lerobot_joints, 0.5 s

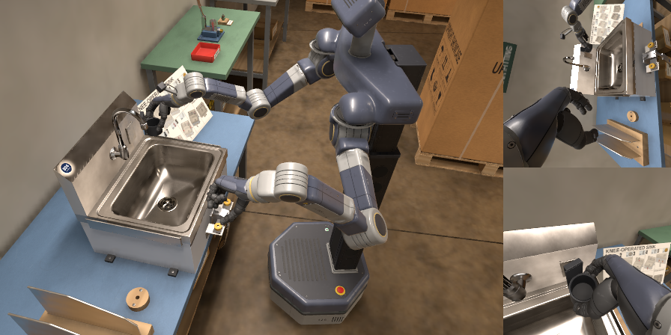R joints -13 63 -18 59 -15 -85 86, 714 -43 1091, 42 32 -85, 60 -80 0, 51, tips 16 10 125, 23 76 125, 6 75 125, -10 43 56, -22 41 51. L joints 85 77 -42 85 99 -89 -75, 457 477 1213, 54 20 -82, -47 88 -10, 37, tips 15 -21 124, 24 -73 125, 6 -73 125, -10 -41 66, -22 -39 60. Torso joints 630. Base. Camera 410 1069 1927, -4 -72 -69, -100 3 2
{"right_j1.pos": -12.7, "right_j2.pos": 62.8, "right_j3.pos": -17.8, "right_j4.pos": 59.4, "right_j5.pos": -15.1, "right_j6.pos": -85.3, "right_j7.pos": 86.5, "right_grip.pos": 53, "right_thumb_x.pos": 15.7, "right_thumb_y.pos": 9.6, "right_thumb_z.pos": 124.5, "right_index_x.pos": 23.3, "right_index_y.pos": 75.9, "right_index_z.pos": 125.1, "right_middle_x.pos": 6.4, "right_middle_y.pos": 75.2, "right_middle_z.pos": 125.0, "right_ring_x.pos": -10.4, "right_ring_y.pos": 42.9, "right_ring_z.pos": 55.7, "right_little_x.pos": -21.9, "right_little_y.pos": 41.4, "right_little_z.pos": 51.0, "left_j1.pos": 85.0, "left_j2.pos": 76.6, "left_j3.pos": -42.5, "left_j4.pos": 84.8, "left_j5.pos": 99.2, "left_j6.pos": -89.2, "left_j7.pos": -74.5, "left_grip.pos": 39, "left_thumb_x.pos": 15.3, "left_thumb_y.pos": -20.6, "left_thumb_z.pos": 124.0, "left_index_x.pos": 23.9, "left_index_y.pos": -72.9, "left_index_z.pos": 125.2, "left_middle_x.pos": 6.3, "left_middle_y.pos": -72.8, "left_middle_z.pos": 125.0, "left_ring_x.pos": -10.1, "left_ring_y.pos": -40.6, "left_ring_z.pos": 66.3, "left_little_x.pos": -21.6, "left_little_y.pos": -38.8, "left_little_z.pos": 59.7, "t1.pos": 630.4, "forward.pos": 0.0, "left.pos": 0.0, "turn_left.pos": 0.0}

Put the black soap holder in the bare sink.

{"right_j1.pos": -19.9, "right_j2.pos": 73.8, "right_j3.pos": -18.1, "right_j4.pos": 36.2, "right_j5.pos": -24.1, "right_j6.pos": -86.4, "right_j7.pos": 106.9, "right_grip.pos": 38, "right_thumb_x.pos": 16.7, "right_thumb_y.pos": 33.6, "right_thumb_z.pos": 121.5, "right_index_x.pos": 22.9, "right_index_y.pos": 64.5, "right_index_z.pos": 123.1, "right_middle_x.pos": 6.2, "right_middle_y.pos": 64.0, "right_middle_z.pos": 121.9, "right_ring_x.pos": -10.6, "right_ring_y.pos": 43.2, "right_ring_z.pos": 55.4, "right_little_x.pos": -21.4, "right_little_y.pos": 41.0, "right_little_z.pos": 51.3, "left_j1.pos": 85.0, "left_j2.pos": 76.7, "left_j3.pos": -42.5, "left_j4.pos": 84.9, "left_j5.pos": 99.2, "left_j6.pos": -89.2, "left_j7.pos": -74.4, "left_grip.pos": 39, "left_thumb_x.pos": 15.5, "left_thumb_y.pos": -20.1, "left_thumb_z.pos": 124.1, "left_index_x.pos": 24.5, "left_index_y.pos": -73.2, "left_index_z.pos": 125.1, "left_middle_x.pos": 6.3, "left_middle_y.pos": -72.9, "left_middle_z.pos": 124.9, "left_ring_x.pos": -10.2, "left_ring_y.pos": -40.7, "left_ring_z.pos": 66.1, "left_little_x.pos": -21.4, "left_little_y.pos": -38.7, "left_little_z.pos": 59.8, "t1.pos": 630.5, "forward.pos": -0.1, "left.pos": 0.0, "turn_left.pos": 0.0}
